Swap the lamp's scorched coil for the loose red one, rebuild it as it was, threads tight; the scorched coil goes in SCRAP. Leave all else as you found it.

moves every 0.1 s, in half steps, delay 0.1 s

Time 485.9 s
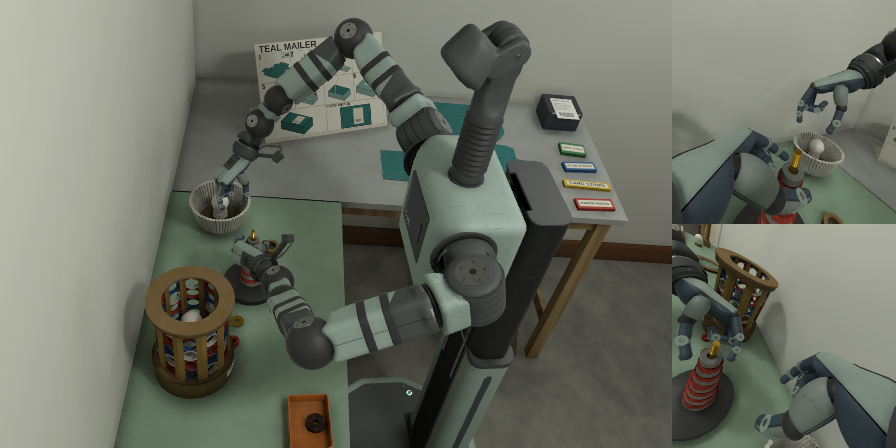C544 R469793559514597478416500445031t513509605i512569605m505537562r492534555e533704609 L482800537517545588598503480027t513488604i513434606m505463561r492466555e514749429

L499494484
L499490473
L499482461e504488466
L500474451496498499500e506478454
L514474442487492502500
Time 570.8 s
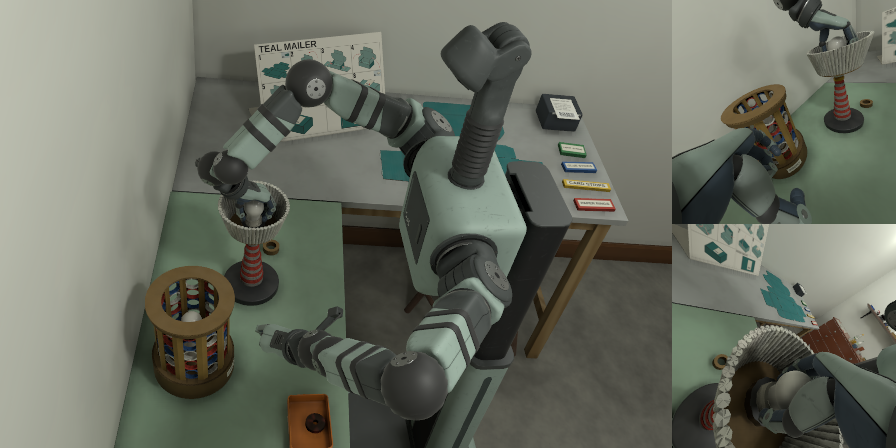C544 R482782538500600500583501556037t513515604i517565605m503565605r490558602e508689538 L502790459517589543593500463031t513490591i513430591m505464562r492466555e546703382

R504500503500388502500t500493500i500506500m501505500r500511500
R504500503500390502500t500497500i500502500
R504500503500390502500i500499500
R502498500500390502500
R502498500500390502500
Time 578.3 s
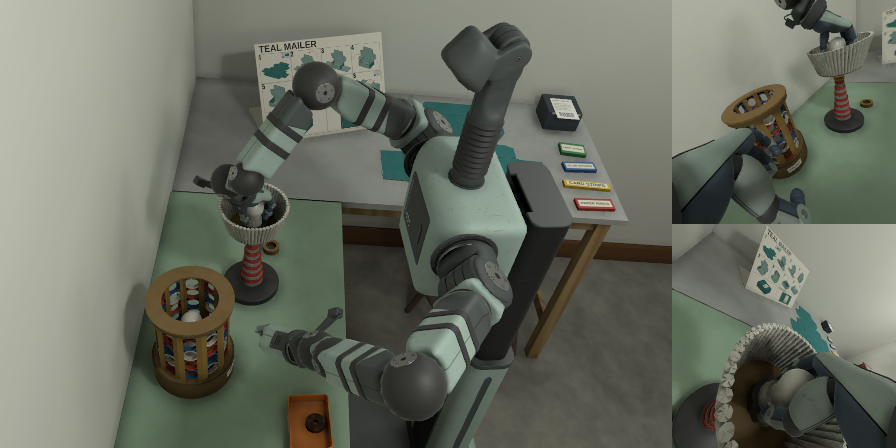C544 R482783538499600500568500573031t513519604i518562605m503563605r490559602e510687533 L502790459517589543593500463031t513490591i513430591m505464562r492466555e546703382

R501500504498584500500t503527490i499482495m501490497
R501500504500562500500t503526491i499483495
R501500504500542500500t503525491m500491497
R502500502500520500500
hold
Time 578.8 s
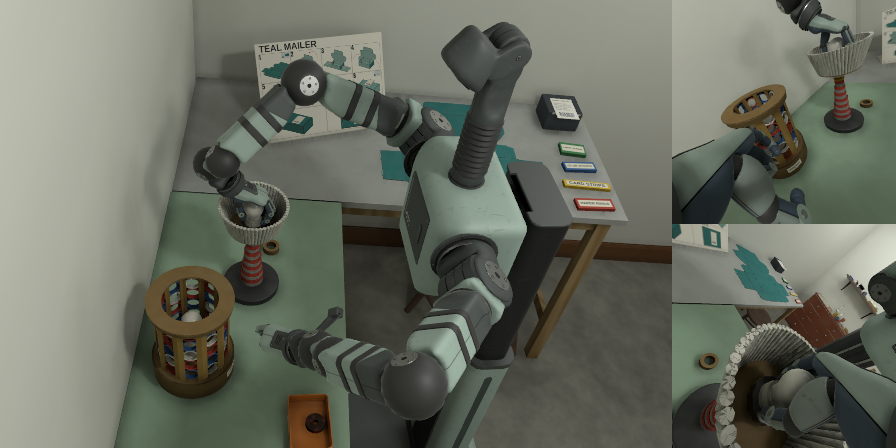C544 R482783538500600501598500521031t512519604i517563605m503563605r490559602e505694546 L502790459517589543593500463031t513490591i513430591m505464562r492466555e546703382

Rt504528490i499481495m501489497
Rt503521494i499485497m501491498
Rt502516496i500489498m501494499
R504498503498496502500t501505499i500496499m500498499
R504496503500492502500t499500500i501500500m499500500
R504494503500484500500t499500500m500501500r500501500
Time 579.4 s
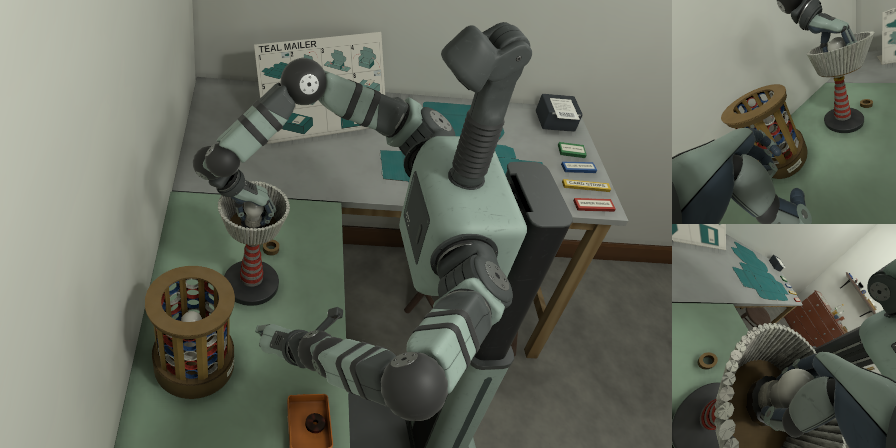C544 R482783538499600500597501523033t513518604i517564605m503564605r490559602e505694547 L502790459517589543593500463031t513490591i513430591m505464562r492466555e546703382

R504492503500474500500t500500499i500501500m500501500r500502500
R504494501500452500500m500501500
R504496501500428502500t500498500i499503500m500503500r500504500
R504498499500410502500t500492500i500506500m500506500r500508500
R504498499500398502500t500488500i500509500m500508499r500511500
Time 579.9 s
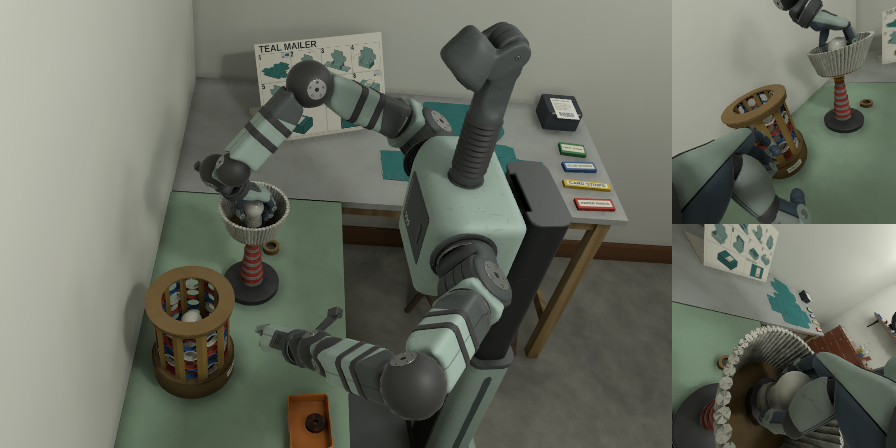C544 R482782538499600500584501555037t513516604i517565605m503566606r490561602e508690539 L502790459517589542593500463031t513490591i513430591m505464562r492466555e546703382

R502500500502394500500t500492500i500506500m500505500e540460448
R502500502502392500500i500502500m500502500
R502500502500394502500i500499500m500499500
R502498500500394502500t500501501
R502498502500394502500
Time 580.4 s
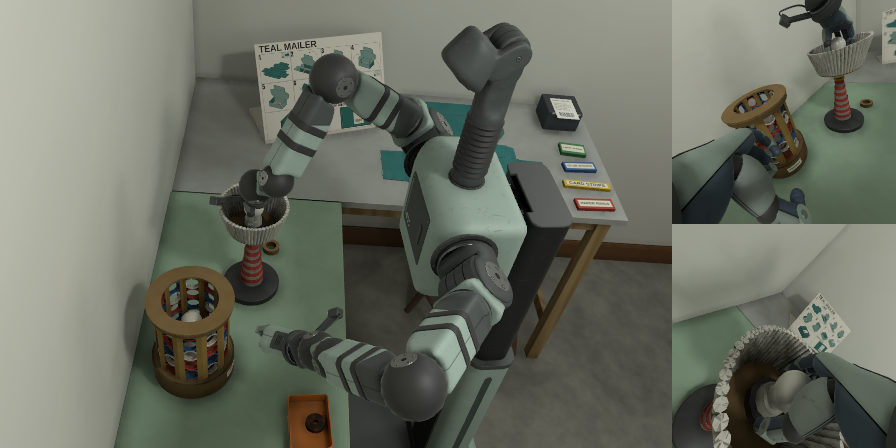C544 R482782538500600499494501600053t513506604i517572605m503572605r490572602e518679528 L502790459517589543593500463031t513490591i513430591m505464562r492466555e546703382

R504500503500392500500
R504500503500392500500
R502498500500394502500
R500498500500400502500
R502500502500406502500
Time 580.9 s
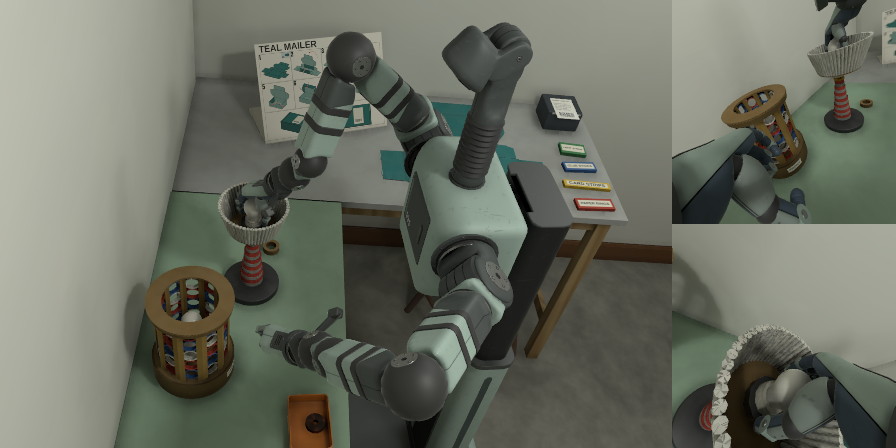C544 R483782537501600500414501551052t513507605i517572605m503572605r490572602e525670533 L502790459517589543593500463031t513490591i513430591m505464562r492466555e546703382

R501500504500414502500
R501500504500418502500e500510650
R501500504500420502500
R504500503500418500500
R504498503500416500500e520532607
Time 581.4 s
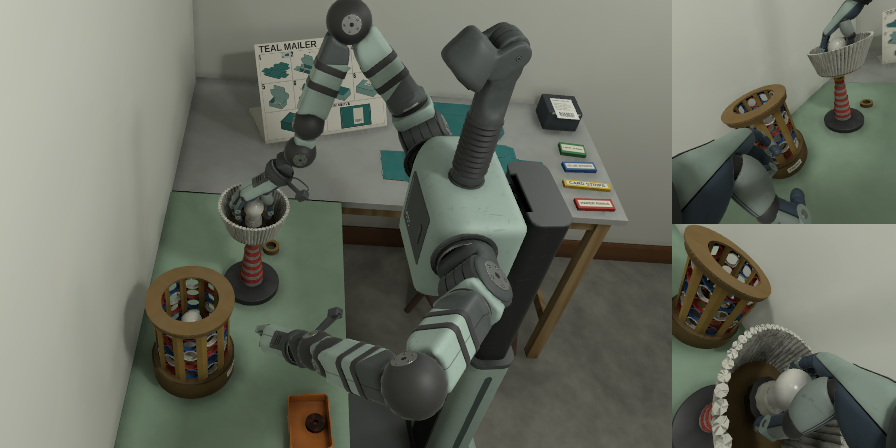C544 R483782538501600499402501478052t513507605i517572605m503572605r490572602e525670567 L502790459517589543593500463031t513490591i513430591m505464562r492466555e546703382

R502498500500410502500
R500498500502400502500
R502500500502394502500
R502500502502392502500
R502500502500392502500
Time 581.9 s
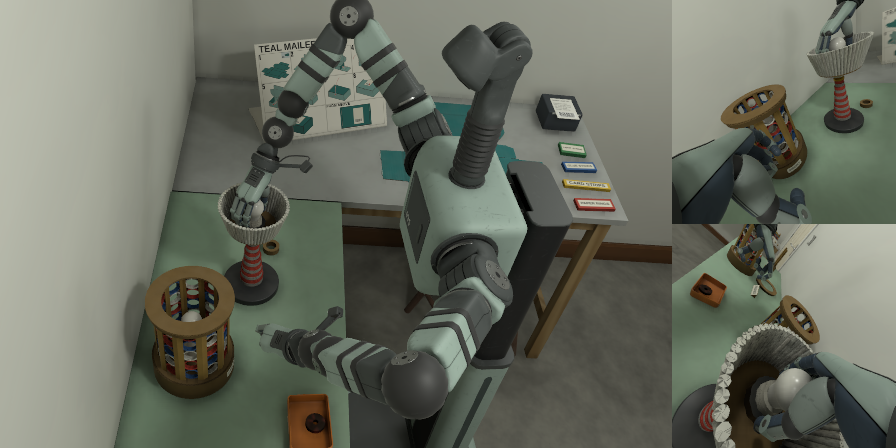C544 R483782538501600501454501411052t513507605i517572605m503572605r490572602e528678586 L502790459517589542593500463031t513490591i513430591m505464562r492466555e546703382

R504498503500390500500
R504498501502390500500
R504498499502392500500
R502498498500392500500t500501500i500497500m500497500r500498500
R502498500500392500500t500503500i500495500m500495500r500495500
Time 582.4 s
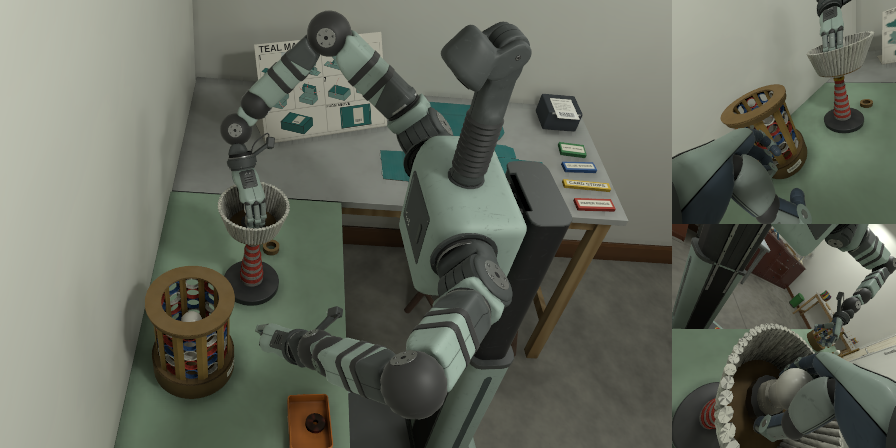C544 R482782538500600501549501413052t513507605i517572605m503572605r490572602e517682574 L502790459517589542593500463031t513490591i513430591m505464562r492466555e546703382

R504500501502394500500
R504502501502394500500t500503500
R502502500500396500500t500505500i500496500m500496500r500496500
R502504500500404500500t500508500i500493500m500495500r500495500
R502504500502418500500t500510500i500495500m500495500r500495500
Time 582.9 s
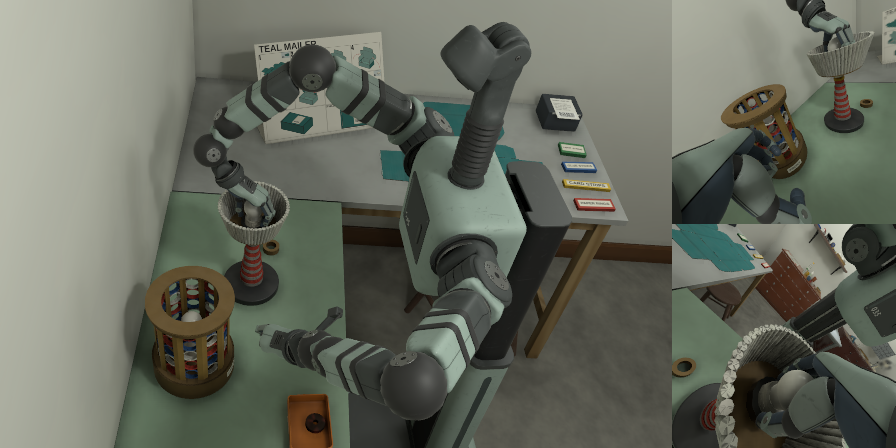C544 R482783538499600500600501491040t513512605i517566605m503565605r490566602e509686547 L502790459517589542593500463031t513490591i513430591m505464562r492466555e546703382

R502502500502440500500t500504500i501500500m501500500r500495500
R502500502500462500500t500503499i500498500m501499500r500494500
R502500502498482500500t500517495i500488498m500494499
Rt502530489i499481495m500490497
Rt503536485i499478493m500488496
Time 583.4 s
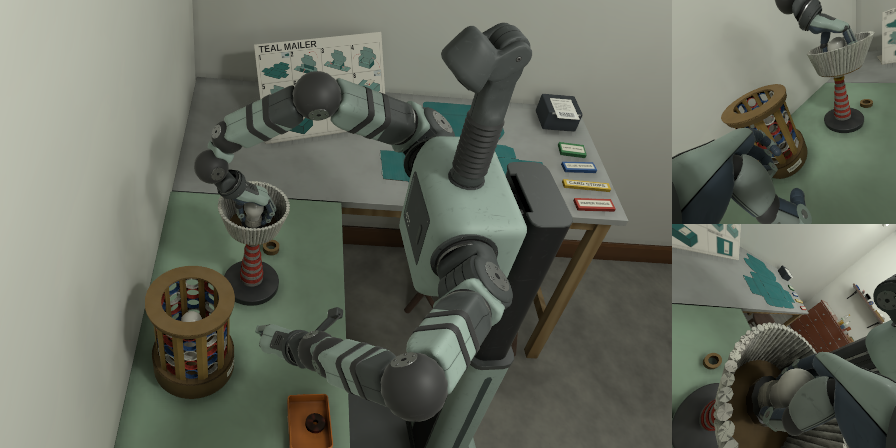C544 R482784538500600500595500530032t514518604i518563605m503563605r490558602e511689528 L502790459517589543593500463031t513490591i513430591m505464562r492466555e546703382

hold
Ri500477493m501487496r500499500
hold
R504500503t502532487i499479494m501488497
Rt502529489i498481495m501489497
Rt501526491i499483496m501490498
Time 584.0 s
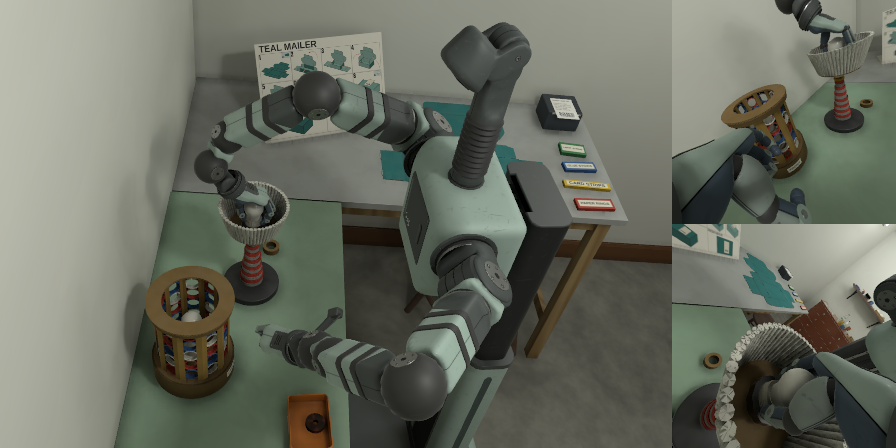C544 R482784538500600500595500530030t513519604i518562605m503562605r490557602e511689528 L502790459517589543593500463031t513490591i513430591m505464562r492466555e546703382

Rt501523492i500484496m501491497
R502500502500510500500t501522493i500485496
R501500504500524500500t501521494i499486497m501492498
R501500504500548502500t501522494i499485497m501491498
R501500504500568502500t502524492i499484496
R501500504500588500500t503525492
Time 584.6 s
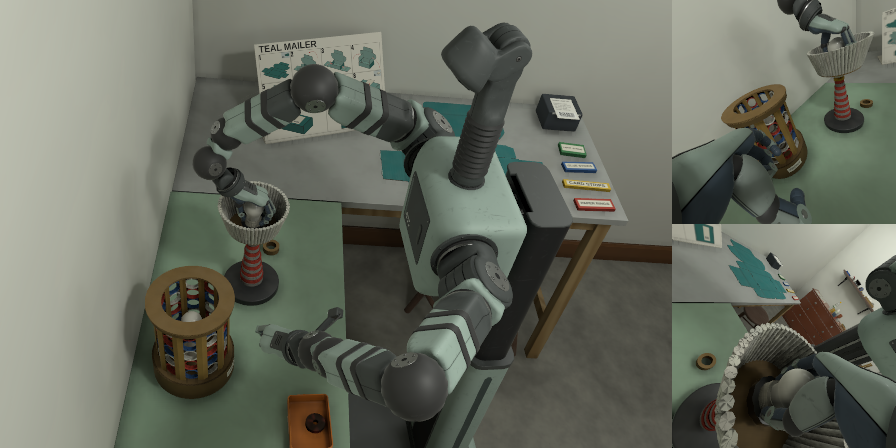C544 R482784538500600500599500512031t512519604i518562605m503563605r490557602e509688536 L502790459517589543593500463031t513490591i513430591m505464562r492466555e546703382

R503502505498604500500t504526491i498483495m500490497
R503502505498612500500t504529490i498481495m500488497e518490629
R503502505500614500500t505530489m500488496
R502502502500612500500i499480494
R502502502500612500500
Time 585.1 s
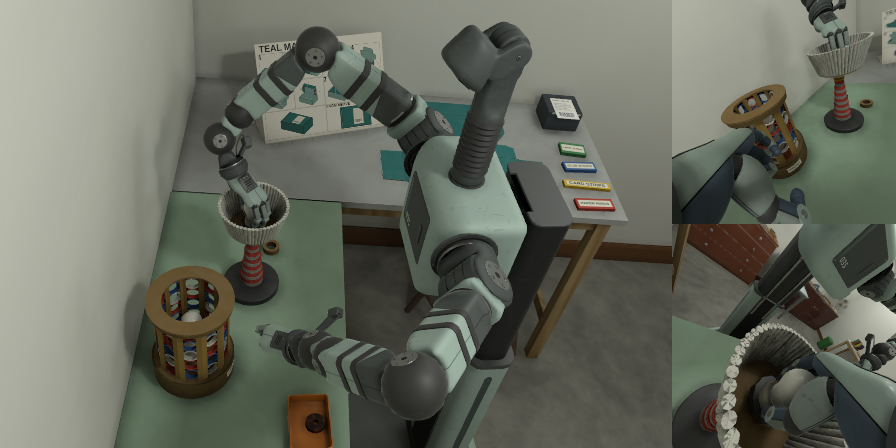C544 R483783538500600501570500429031t512519604i518562605m503563605r490557602e512685566 L502790459517589543593500463031t513490591i513430591m505464562r492466555e546703382

R504502503500612500500
R504502503500614500500t503528490m501489497e553484570
R504502503500614500500
R502502502500614500500t502527490i499481495
R502502502500614500500
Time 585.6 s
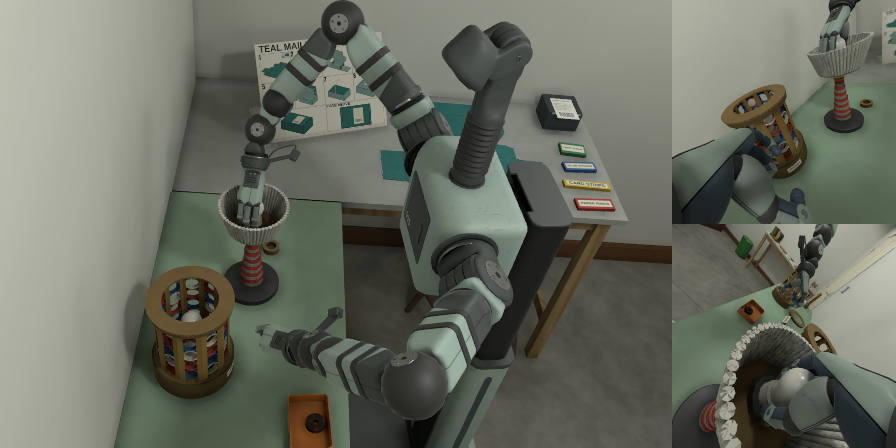C544 R483783538501600500476501403031t514519604i518562605m503563605r490557602e524681586 L502790459517589543593500463031t513490591i513430591m505464562r492466555e546703382

R502502500500612498500t502526491i499482495m501490497
R502502502500602498500e490474452
R502502502502590500500
R502502502502582500500
R502500502500578500500t501525491
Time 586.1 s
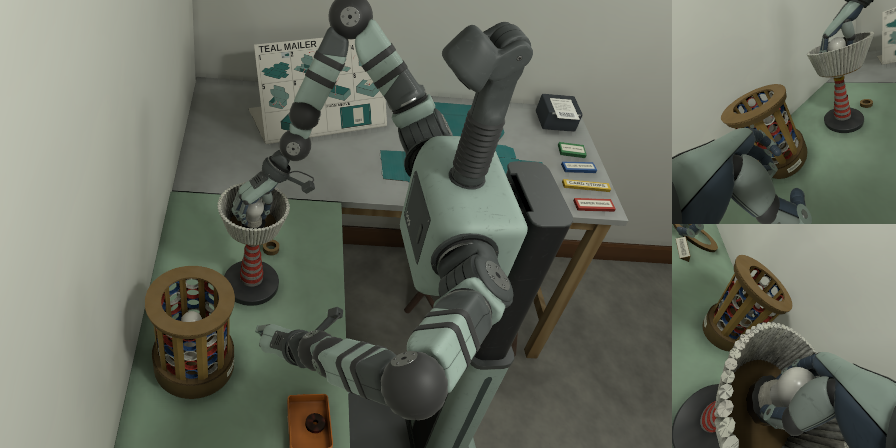C544 R483783538501600499410501456031t514519604i518563605m503563605r490557602e526674578 L502790459517589543593500463031t513490591i513430591m505464562r492466555e546703382

R502500502500576500500
R502502502500578498500e487496364
R502500502500588498500t501528490i499481495m500489497e491508379
R502500502500598500500
R501500504500606500500
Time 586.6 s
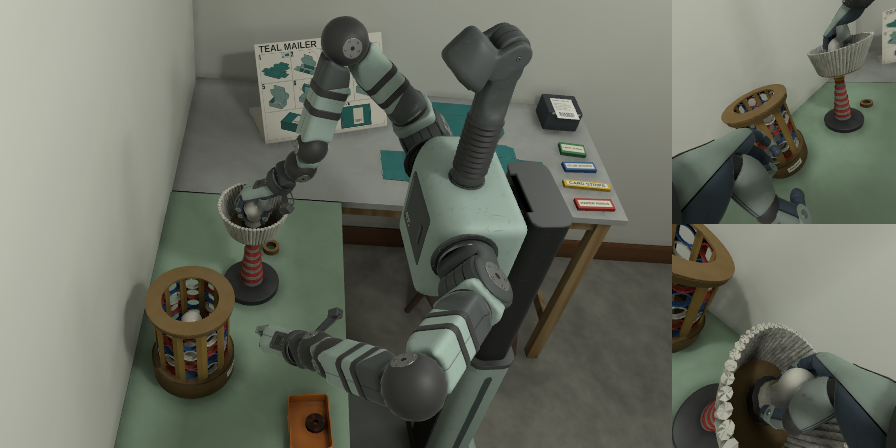C544 R483783537501600500406501534031t514519604i518562605m503562605r490557602e522670544 L502790459517589543593500463031t513490591i513430591m505464562r492466555e546703382

R499500504500612500500
R499500504498614500500
R501500504498612500500
R501500504498614500500t501526491i499482495m501490497
R501500504500612498500
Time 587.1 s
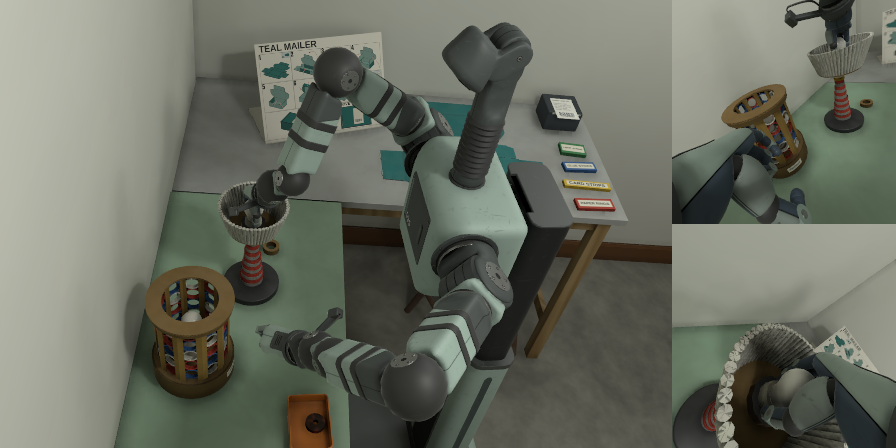C544 R482783537500600499476501597031t514519604i518562605m503562605r490557602e518677530 L502790459517589543593500463031t513490591i513430591m505464562r492466555e546703382

R501500504500602498500t501525492i499483496m501491497
R503500505498590500500i500484496
R504500503498568500500t502524492
R504500503498544500500
R504498503500524500500
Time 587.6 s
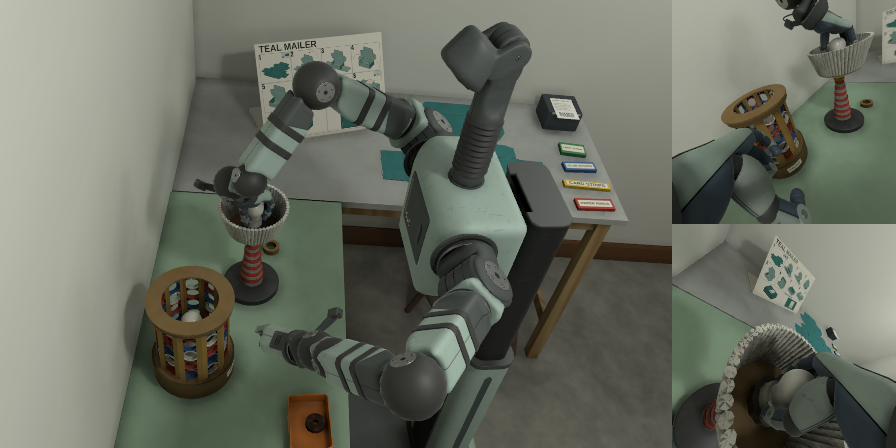C544 R482784538499600500559501581031t512519604i518562605m503563605r490557602e510687534 L502790459517589543593500463031t513490591i513430591m505464562r492466555e546703382

Rt503527491i499482495m501490497
Rt503528491m501489497
Rt503528490
R502500502t503529490i498481495
R502500502498504500500t504532488i498479494m501488496
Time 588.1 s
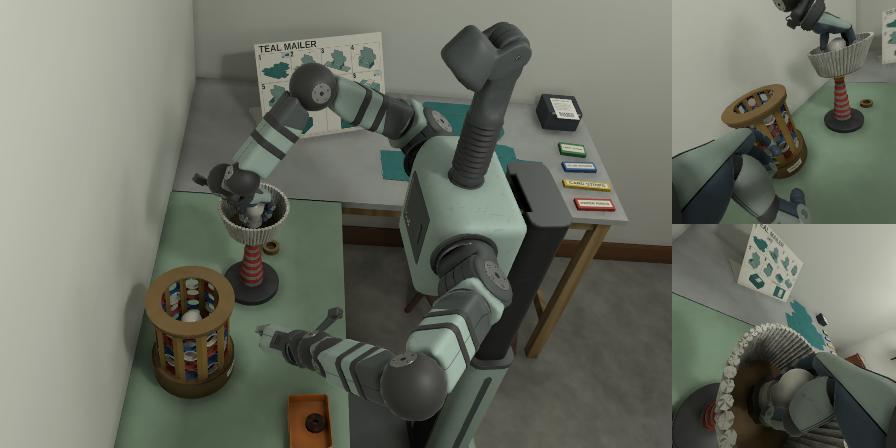C544 R482784538499600500567500574031t512519604i519562605m503562605r490557602e509688535 L502790459517589543593500463031t513490591i513430591m505464562r492466555e546703382

R502500502498512500500
R501500504500516500500
R502500502500516500500
R502502502500516500500
R504502503500518502500
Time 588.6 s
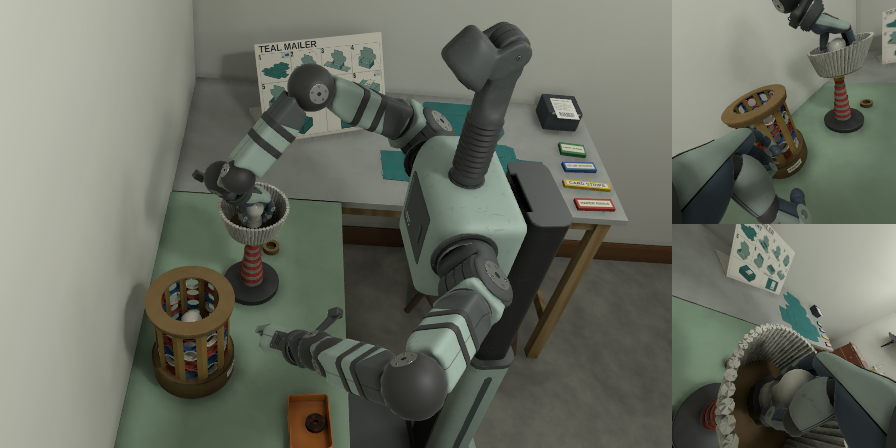C544 R482784538500600500575500566031t512519604i518562605m504563605r490557602e508690536 L502790459517589543593500463031t513490591i513430591m505464562r492466555e546703382

R504502503500518502500t505531488i499480494
R502502502500516500500
R502502502498516500500t506530489i499481494
R502502502498518500500
R502502502500518500500
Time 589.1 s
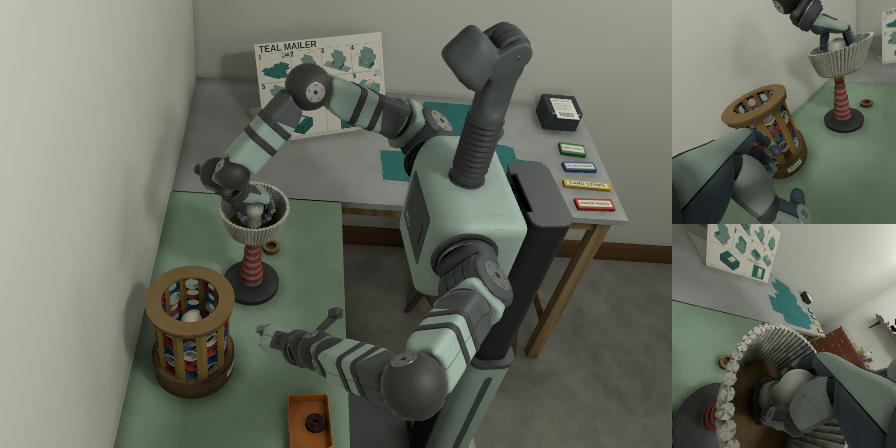C544 R482784538499600500584501554031t512519604i518561605m504563605r490557602e507691539 L502790459517589543593500463031t513490591i513430591m505464562r492466555e546703382

R502502502500518500500
R502502502500516500500
R502502502500516500500
R502502502500514500500
R502502502498510500500t508530489
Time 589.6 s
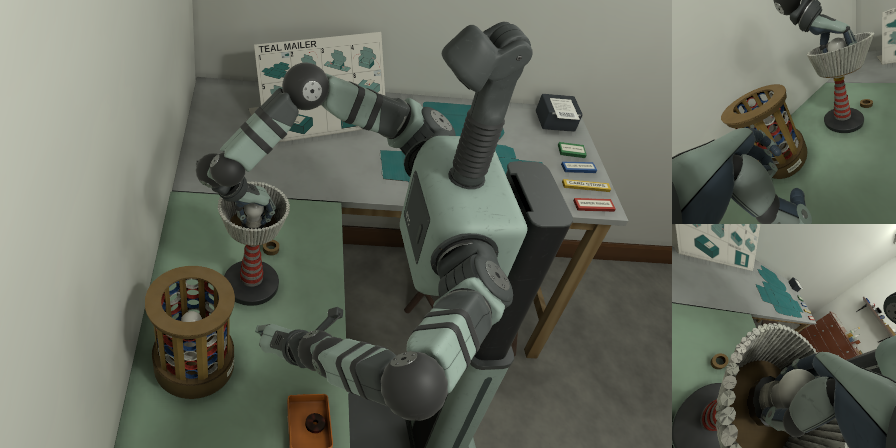C544 R482784538500600501591500541031t511519604i518561605m504563605r490557602e506693541 L502790459517589543593500463031t513490591i513430591m505464562r492466555e546703382

R502502502500508500500
R504502503500506502500
R502502502500506502500
R502502502500506500500t509531488
R502502502500506500500
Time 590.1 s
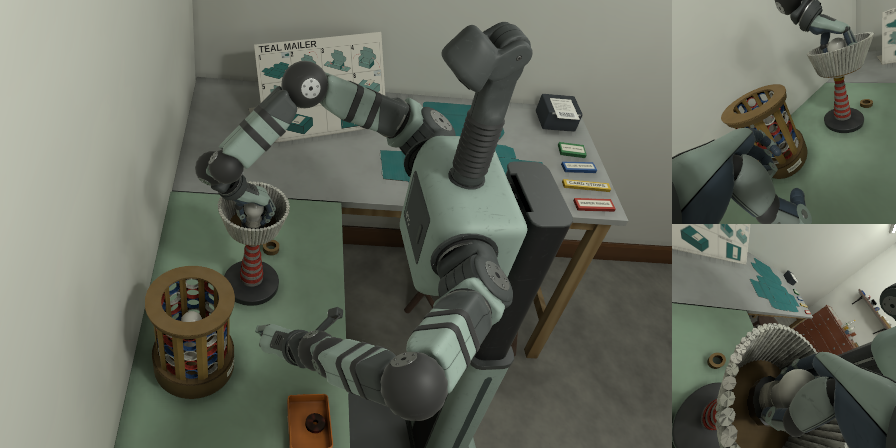C544 R482784538499600500593501536031t511519604i518561605m504563605r490557602e505693543 L502790459517589543593500463031t513490591i513430591m505464562r492466555e546703382

R502502502500506500500
R502502502500508500500
R502502502500508500500
R501502504498506500500
R501502504498506500500
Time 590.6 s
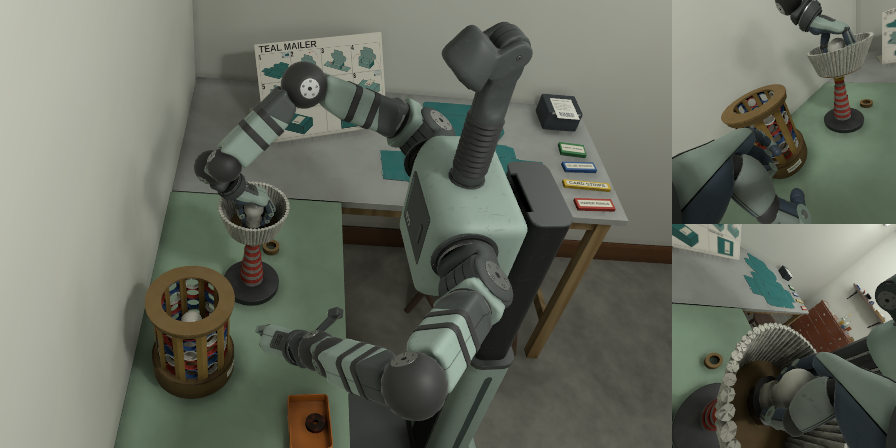C544 R482784538500600501595500531031t512519604i518562605m504563605r490557602e505694544 L502790459517589543593500463031t513490591i513430591m505464562r492466555e546703382

R502502502500506500500t509531488i498480494m500488496
R502502502500508502500
R502502502500508502500
R501502504500506500500
R502502502500506500500
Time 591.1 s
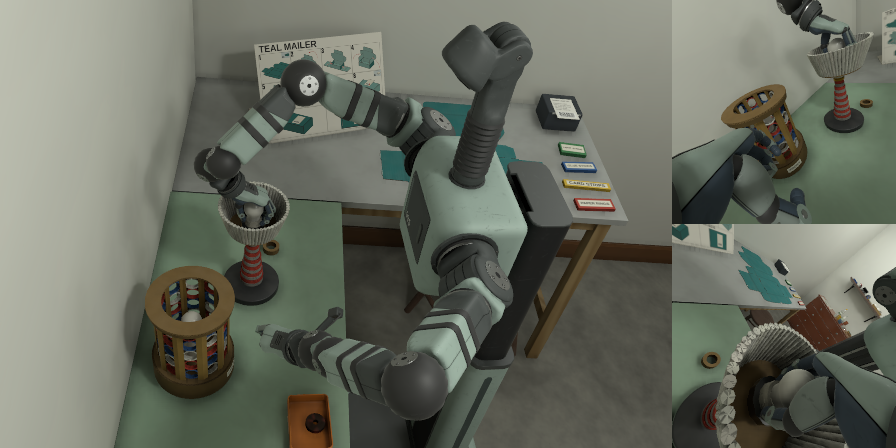C544 R482784538499600500597501526031t512519604i518562605m504563605r490557602e504694546 L502790459517589543593500463031t513490591i513430591m505464562r492466555e546703382

R502502502500508500500
R502502502500508500500t510532488
R502500502500498500500
hold
hold
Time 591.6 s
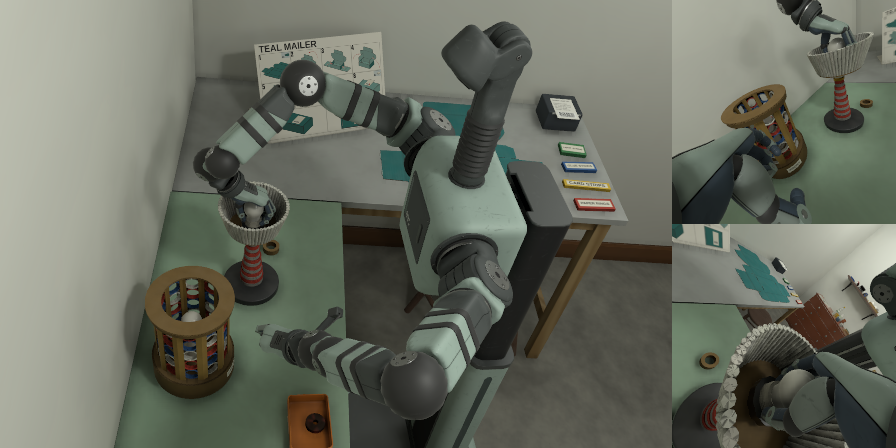C544 R482784538500600500597500525031t512519604i518562605m504563605r490557602e504695546 L502790459517589543593500463031t513490591i513430591m505464562r492466555e546703382

Rt511532487
hold
Rt507520494i499487497m500492498
Rt501503500i500498500m500499500
R502498502500500500500t500499500i500501500m500501500r500501500
R502498502500496500500
R502496502500494502500t501500500i500501500m500501500r500502500
R504494503500492502500t501499500r500502500
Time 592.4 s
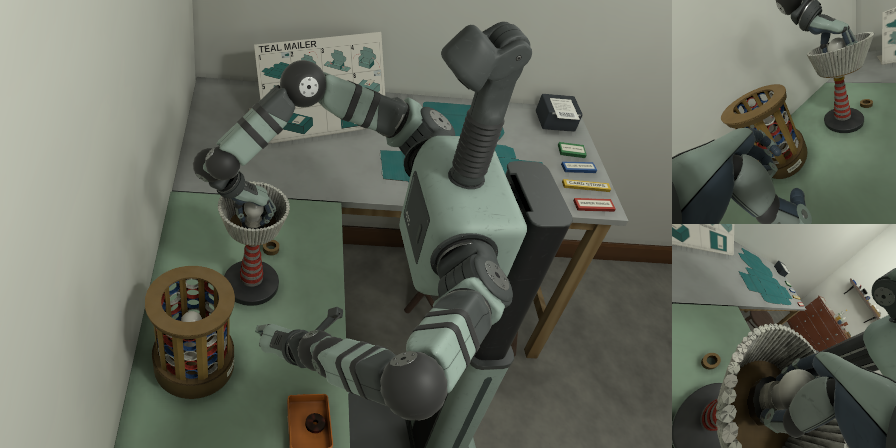C544 R482783538500600501596500528035t511517604i518564605m503565605r490557602e505694545 L502790459517589543593500463031t513490591i513430591m505464562r492466555e546703382

R504494501500492500500t501496500i500503500m500503500r500504500
R504492501500492500500t501492500i499508500m500508500r500510500
R504488501500492500500t500490500i499510500m500510500r500512500
R504484503500494500500t500489500i500511500m500511500r500513500
R504474503500494500500t500493500i500506500m500506500r500509500
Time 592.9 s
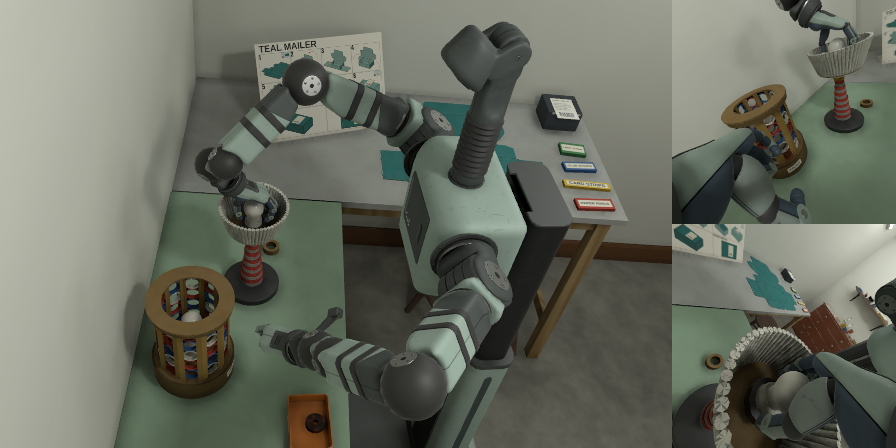C544 R482781538499600500594501535053t512508605i517573605m503574605r490569603e506692544 L502790459517589543593500463031t513490591i513430591m505464562r492466555e546703382

R504460503498494500500i500502500m500502500
R504446501498494500500i500499500m500499500
R504434501500494500500m500498500
R507428505500494500500i500499500m500498500
R516430513500494500500
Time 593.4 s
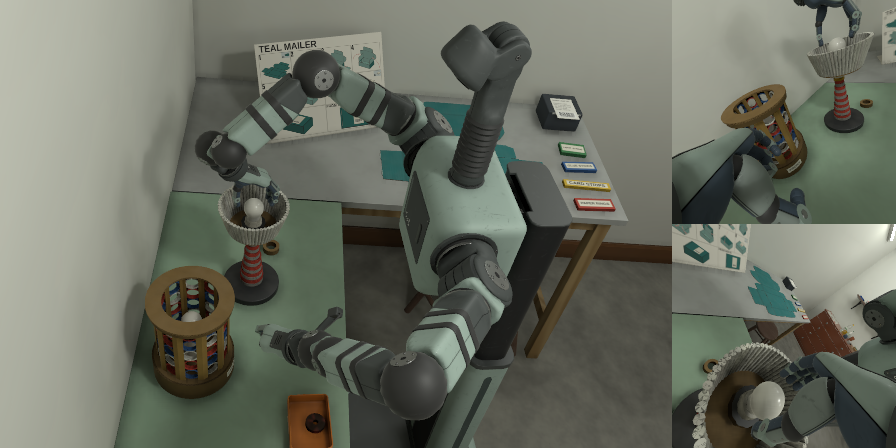C544 R482768538499600500592501540061t512503605i518576605m503577605r490576603e510685540 L502790459517589543593500463031t513490591i513430591m505464562r492466555e546703382

R530440524500494500500
R544452536500494500500e543446522
R557462546500494500500
R564468554500494500500
R568472554
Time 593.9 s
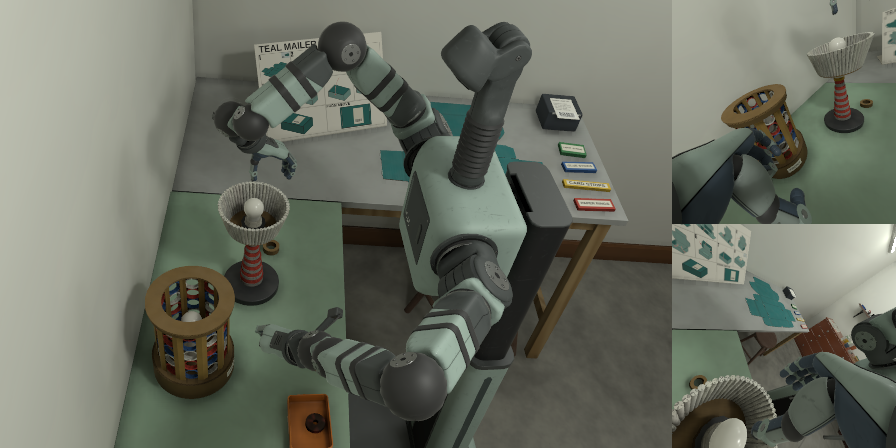C544 R492754546499600500590501544061t512503605i518576605m503576605r490576603e521671543 L502790459517589543593500463031t513490591i513430591m505464562r492466555e546703382

R568472554500496500500
R564474552500494500500
R557478546
R548482539500496498500
R532486526
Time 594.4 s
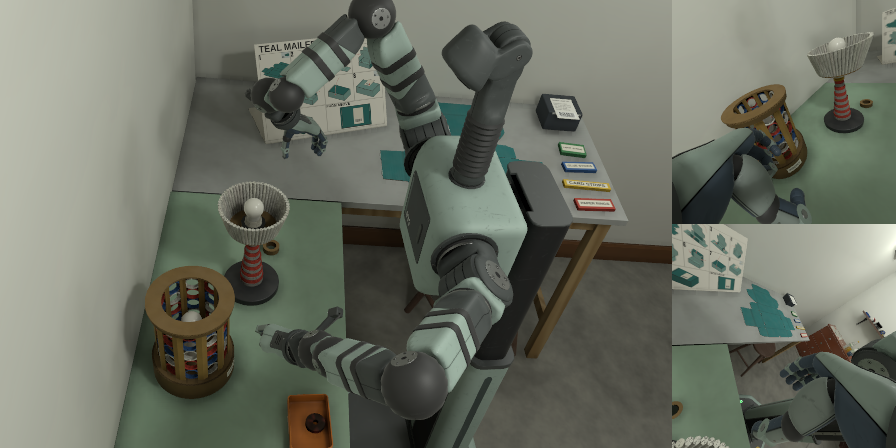C544 R506748559498600500588501548061t512503605i518576605m503576605r490576603e534661558 L502790459517589543593500463031t513490591i513430591m505464562r492466555e546703382

R518492515
R509498506
hold
hold
hold
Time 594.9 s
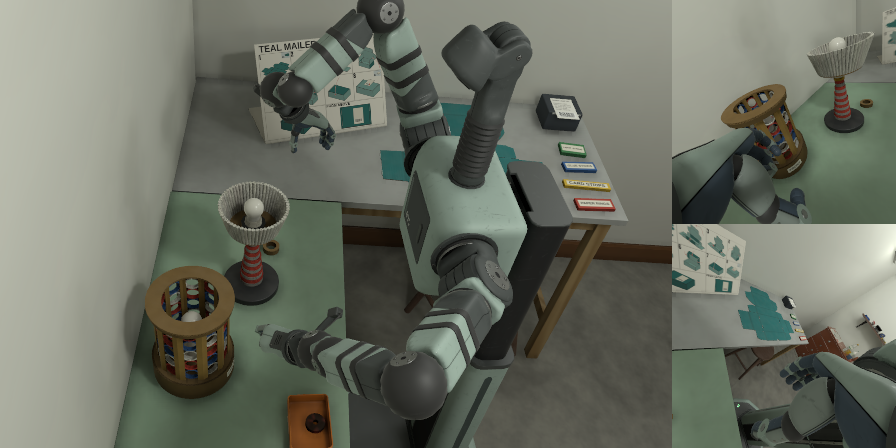C544 R511746562499600500587500549061t512503605i518576605m503576605r490576603e538659561 L502790459517589543593500463031t513490591i513430591m505464562r492466555e546703382

hold
hold
hold
hold
hold
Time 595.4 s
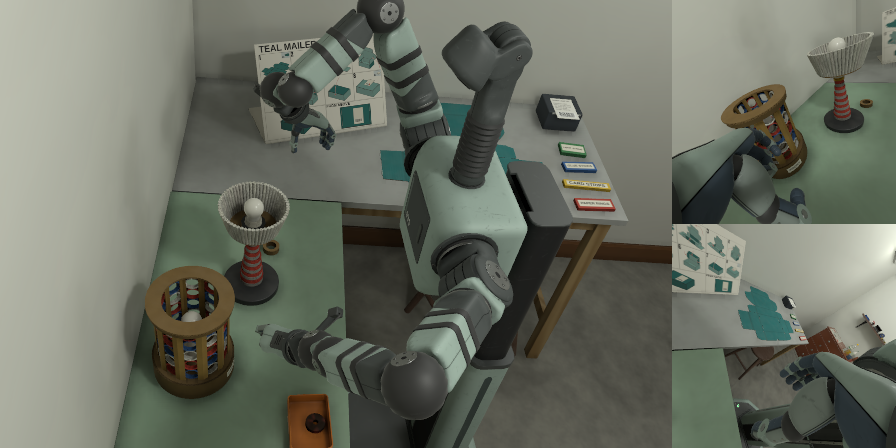C544 R511746562499600500587500549061t512503605i518576605m503576605r490576603e538659561 L502790459517589543593500463031t513490591i513430591m505464562r492466555e546703382

hold
hold
hold
hold
hold
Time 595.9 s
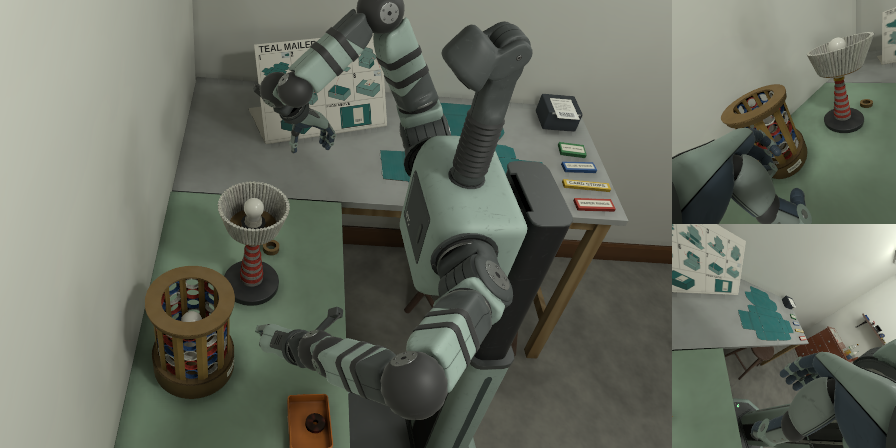C544 R511746562500600500587500549061t512503605i518576605m503576605r490576603e538659561 L502790459517589543593500463031t513490591i513430591m505464562r492466555e546703382

done
